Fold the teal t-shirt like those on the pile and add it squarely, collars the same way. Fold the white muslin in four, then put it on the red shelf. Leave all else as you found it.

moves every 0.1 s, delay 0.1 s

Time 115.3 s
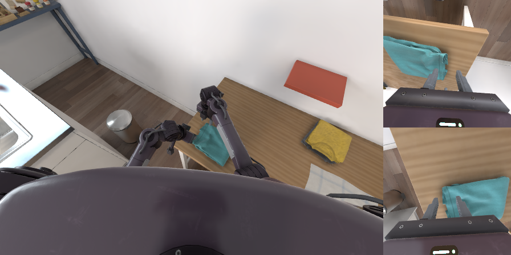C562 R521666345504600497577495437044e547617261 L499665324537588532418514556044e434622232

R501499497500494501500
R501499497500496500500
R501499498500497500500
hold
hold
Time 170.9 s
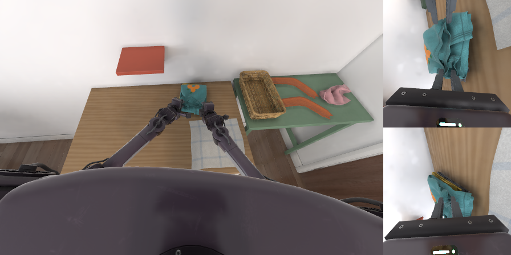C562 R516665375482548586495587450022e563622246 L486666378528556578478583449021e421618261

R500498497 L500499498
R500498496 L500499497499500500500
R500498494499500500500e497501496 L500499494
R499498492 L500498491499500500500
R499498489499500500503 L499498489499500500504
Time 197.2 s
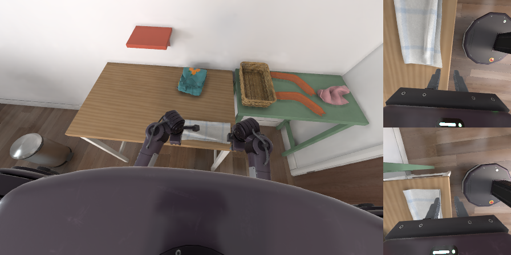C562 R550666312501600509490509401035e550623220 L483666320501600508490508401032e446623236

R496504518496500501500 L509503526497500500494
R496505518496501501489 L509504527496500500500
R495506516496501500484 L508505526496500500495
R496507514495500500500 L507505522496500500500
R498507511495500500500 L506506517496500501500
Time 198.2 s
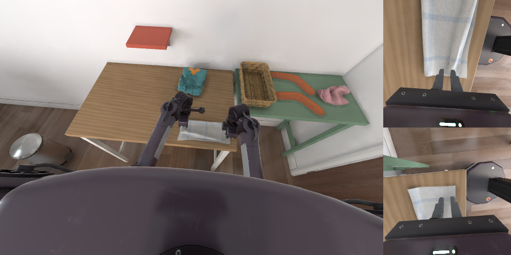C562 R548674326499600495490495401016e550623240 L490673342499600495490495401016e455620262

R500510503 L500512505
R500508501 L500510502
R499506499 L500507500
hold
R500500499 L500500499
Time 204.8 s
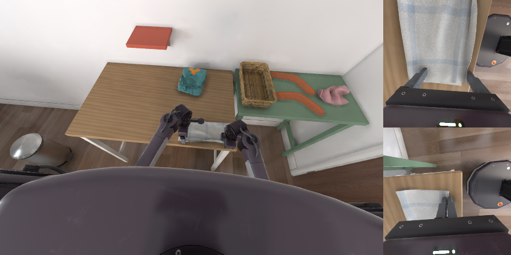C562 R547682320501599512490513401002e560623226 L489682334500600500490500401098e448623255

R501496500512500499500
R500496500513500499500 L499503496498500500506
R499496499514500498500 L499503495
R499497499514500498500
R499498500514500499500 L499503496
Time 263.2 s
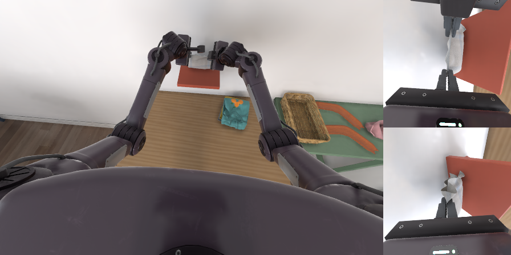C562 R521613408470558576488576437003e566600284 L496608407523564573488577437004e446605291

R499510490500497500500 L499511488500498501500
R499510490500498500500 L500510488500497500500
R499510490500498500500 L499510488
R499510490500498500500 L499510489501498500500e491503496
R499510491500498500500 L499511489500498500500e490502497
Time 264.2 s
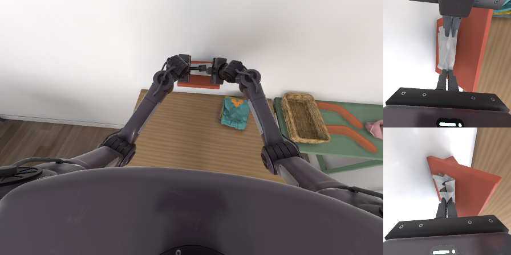C562 R521625399465558573493576436003e569607276 L496621396517564575493577436004e437611283

R500506495 L499506495
R499504496 L500503496
hold
L500500499
R500499499
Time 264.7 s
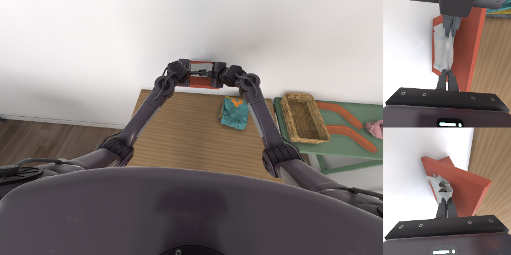C562 R520629397464558573493576436003e570608275 L496624394516564575493577436004e435612282

hold
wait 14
R500500497 L499499497
R499500495 L499500495
R499501494 L499501494
R499501494501500500500 L499500493
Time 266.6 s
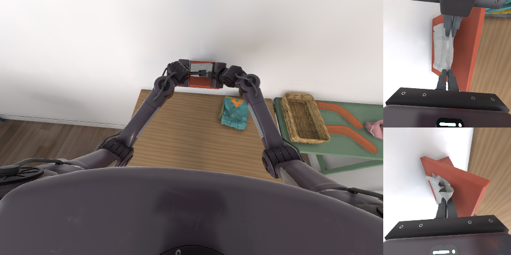C562 R520629397464558573493576436003e570608274 L495624393516564575493577436004e435612281

R499501494 L499500494
R500500495500499500510 L499500495500499499504
R500499497500499500505 L500499497
R500498499500500500512 L500498499500500500511
R500497501 L500497501
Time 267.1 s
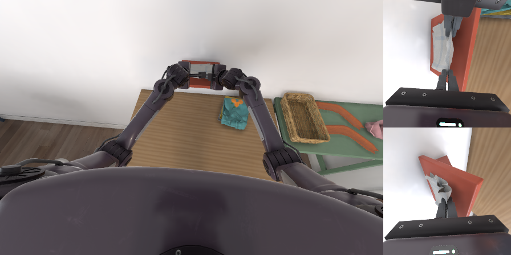C562 R520629395463558573494577436003e571609272 L495624391516564575494577436004e434613280

R500494502501500500516 L500495502500500500520
R500494503 L500494503
R501494503500500500512 L500494503500500500510
R501495502 L501495502
R500496501 L501496501
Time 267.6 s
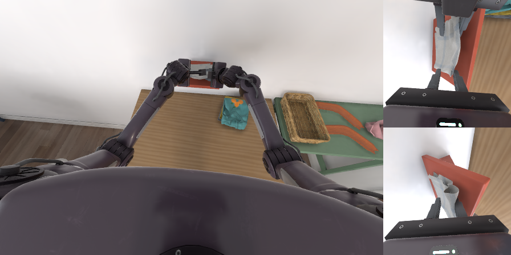C562 R520627397463557573494577436034e570608274 L495622393516564575494576436034e435613281

hold
hold
hold
hold
R500499497 L499499498
R500499496 L499499496
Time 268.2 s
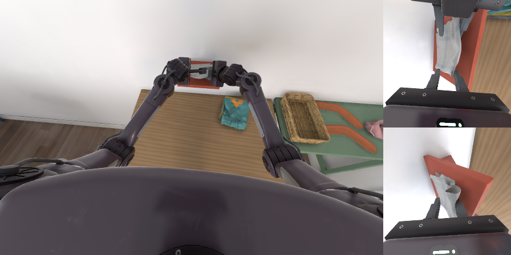C562 R520626397463558573494577436034e570608275 L496621394516564575494576436034e436612281

R500499494 L499499494
R499499492 L499499492
R499499491 L499499491
R499500490 L499499490
R499499489 L499499489
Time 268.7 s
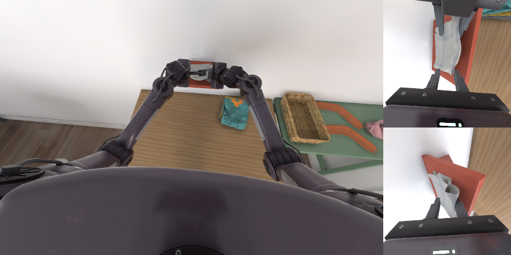C562 R520626394463558573494577436034e571609272 L495621390516564575494576436034e435613280

R499499489 L499500489
R499499491 L499499491
R499499493e497502497 L500499493
L500499496
hold
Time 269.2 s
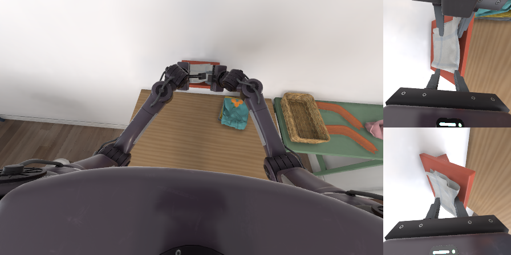C562 R519627390463558573494577436034e571611269 L495621386516564575494576436034e432614277

R500499499
hold
hold
R500499497 L500499497
R500499495 L500499495
R499499492 L499500492
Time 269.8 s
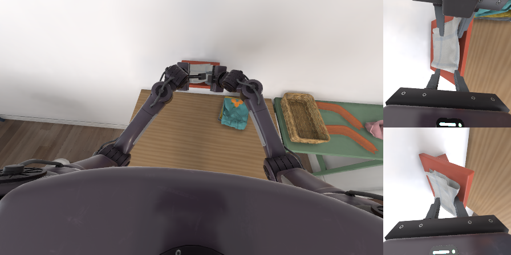C562 R519627389463558573494577436034e571612268 L495622385516564575494576436034e432615276

R499499490 L499499490
R499499489 L499499489
R499499488 L498500488
R499500487 L499500487501500501500e491499498
R499500486 L499499486e490499498
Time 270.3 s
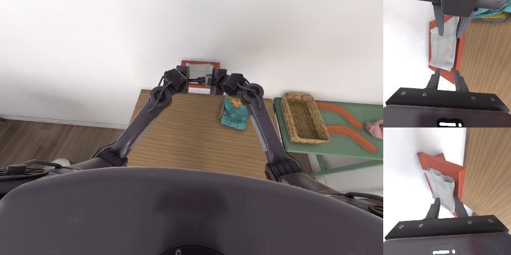C562 R519627384463558573494577436034e572613265 L494622380516564575494577436034e430615274

R499499486 L498499486500500500500e493500496
R499499485500500500503 L499500485500500500503
R499498484 L497499485
R500498484500500500506 L496498485500500500506
R502496483 L494496484
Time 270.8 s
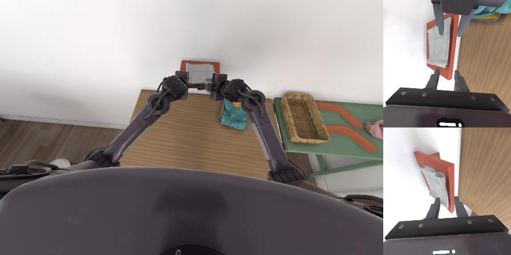C562 R518626376463558573494577436034e574616259 L493621373516564575493577437040e423615271

R504494482500500500509 L491495483500500500503
R505492481 L489494482
R507491480500500500503 L488493482500500500503
R508490479 L486492481
R508489478e500503489 L484492481
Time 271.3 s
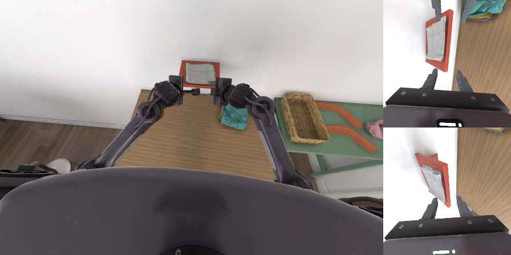C562 R521623366463557573493577436046e577617252 L487619364516564575494577436046e419616264

R509489479 L484492482
R508490481500500500504 L485492483500500500504
R507491484 L488493486
R505493488 L491495489
R503497494 L496497494
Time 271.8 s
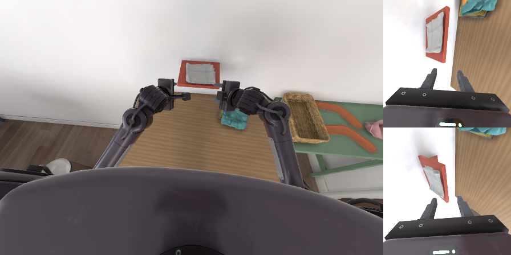C562 R526617356463557573493577436050e579619245 L479615355516564575494577436050e418619252

R501499498 L499499498
hold
hold
hold
hold
R501498504499501499497
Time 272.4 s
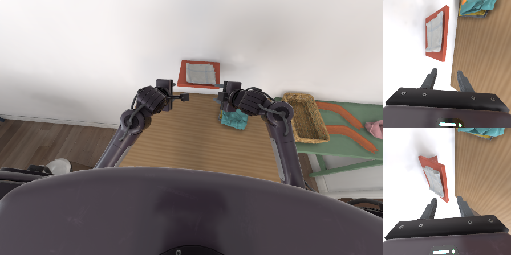C562 R526617356463558573493577436050e579619244 L479614354516564575494577436050e418619250

R502498510499502498491
R502498516498503497500
R503498520498504497484
R504497523498504496500
R505497524498505496493
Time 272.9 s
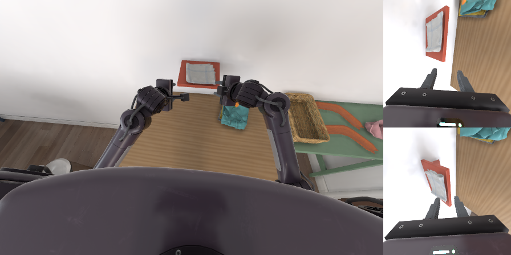C562 R527616363469561573493575434034e578617252 L479614354516564575494577436050e418619250

R505498524498505496500
R505498524497505495493
R504498524497505495500
R504498524498505496493
R504499523498505496500
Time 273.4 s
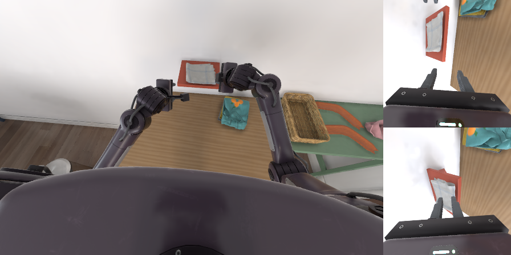C562 R530615377481567572494572431020e575612266 L479614354516564575494577436050e418619250

R503499523498505496497
R503499523498504496500
R503500523498504496500
R502501524498504497500
R502502524498503497497
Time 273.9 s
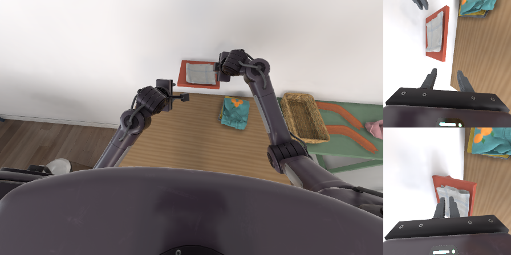C562 R532616391493571570493569428010e573604279 L479614354516564575494577436050e418619250

R503504524498503496500
R503505523498504496495
R503505521498503497500
R502505519498503497500
R502505517499503497500
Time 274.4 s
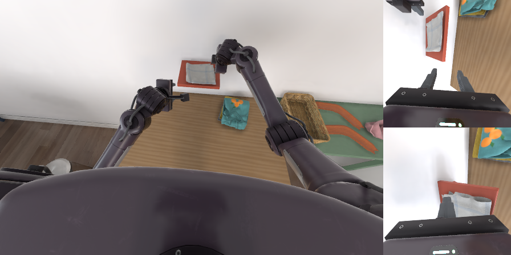C562 R533619405502575566493566426000e569594289 L479614354516564575494577436050e418619250

R502506515499503498500
R502508513499502498500
R502508512499501498500
R502509510
R501509508500501500500
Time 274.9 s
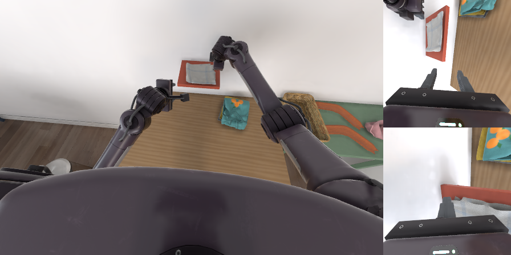C562 R534623414509576564493564424000e564585296 L479614354516564575494577436050e418619250

R502507505500501499500
R501505502
hold
hold
hold
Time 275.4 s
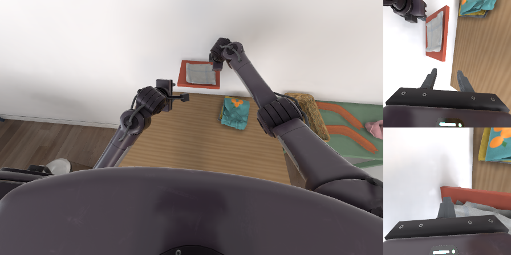C562 R534627418510576564493564424000e560581298 L479614354516564575494577436050e418619250

hold
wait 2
R500502497
R500507494
R500510493
R500511495
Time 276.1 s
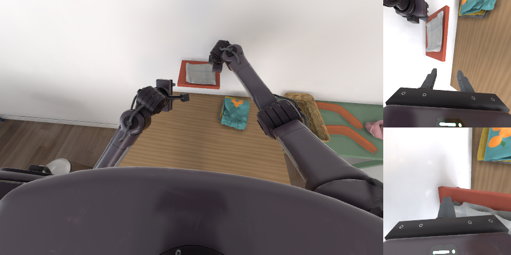C562 R534630417510577564492564424000e561583298 L479614354516564575494577436050e418619250

R500509496
R500505497
R500504498499500500500
hold
R501503498
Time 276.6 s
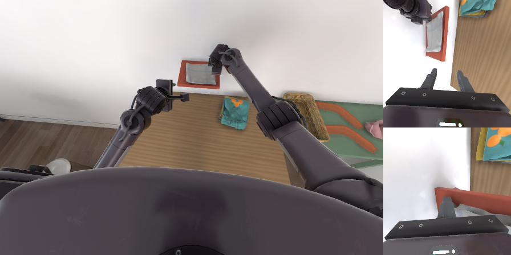C562 R534632417510576564492565424000e560584298 L479614354516564575494577436050e418619250

hold
hold
R501502498
R501502499
R500502500
R500502501
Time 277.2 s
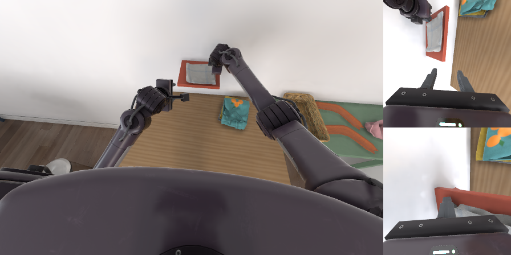C562 R534632417510577563492564424000e560583298 L479614354516564575494577436050e418619250

R501502502
R501502504
R501502505
R501502506
R501502506
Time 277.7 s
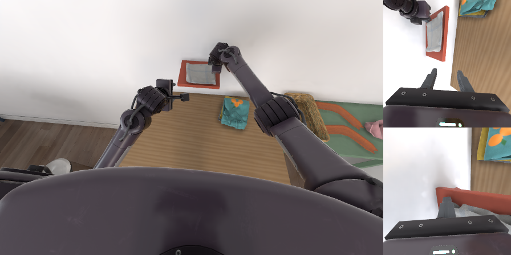C562 R534632419510577563492564423000e558581300 L479614354516564575494577436050e418619251

R501502506
R501502506
R501502505
hold
hold
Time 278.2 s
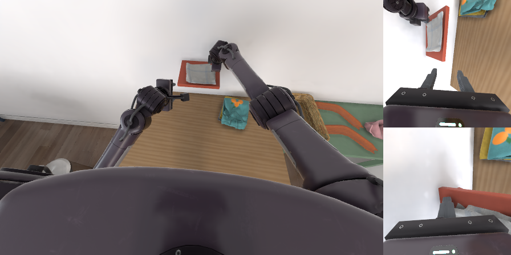C562 R534632422510577563492564423000e553575302 L479614355516564575494577436050e418619251

hold
hold
R502497498
R503494498
R502489497
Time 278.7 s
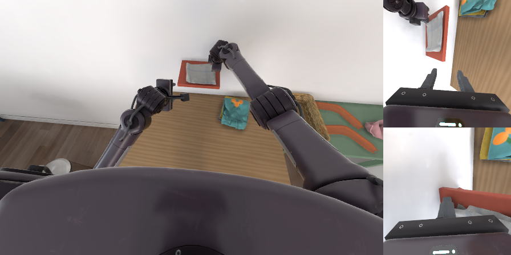C562 R534632422510577563492564423000e553575301 L479614354516564575494577436050e418619250

R503486494501500500500
R503487492
R503491489
R501494483
R501496477
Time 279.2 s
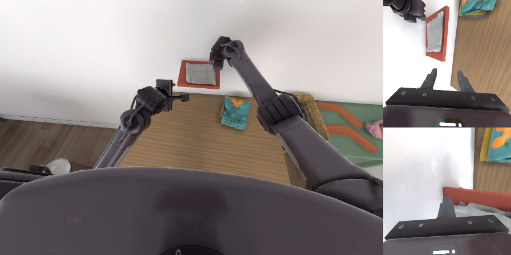C562 R535627419510576564492564424000e559579299 L479614354516564575494577436050e418619250

R500497475
R500498476
R499501480
R498504485
R499508490
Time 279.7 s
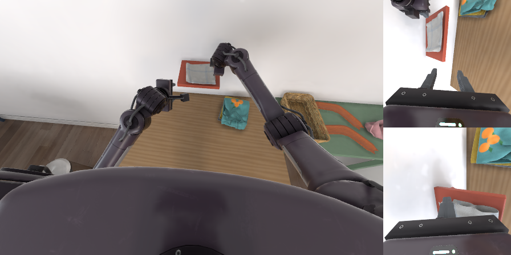C562 R535626407510576564492564424000e568590292 L479614354516564575494577436050e418619250

R499510493
R499509496
R499507499
R500505500
R500503501
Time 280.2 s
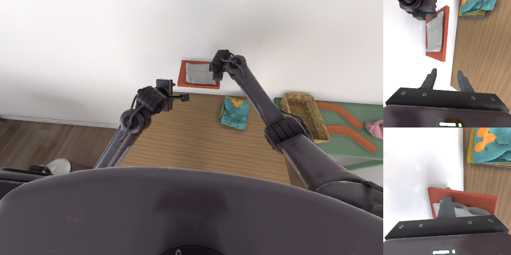C562 R534631405510577564492564424000e569593290 L479614354516564575494577436050e418619250

R500501501
R500501502
R500501504
R500501505
R500501505
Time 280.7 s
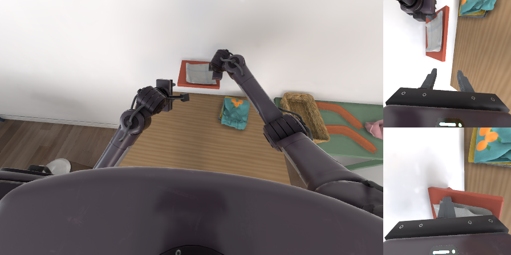C562 R534632408510576564492564424000e568592292 L479614354516564575494577436050e418619250

R500501505
R501501506
R501501507
R501501508
R501501507
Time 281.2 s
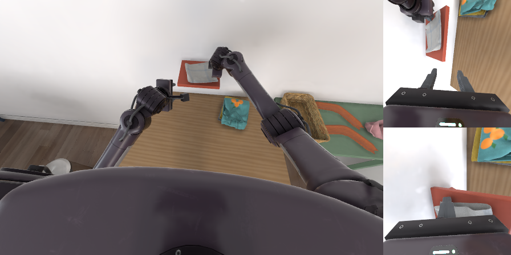C562 R534632412510576564492564424000e565588294 L479614354516564575494577436050e418619250

R502501506
R501501504
R501501501
hold
hold
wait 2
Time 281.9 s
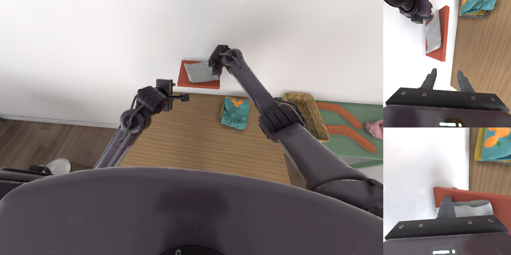C562 R534632415510576564492564424000e563585296 L479614354516564575494577436050e418619250

hold
R501502497
R501502496
R501502494
R500502492
R500502491
R500502491
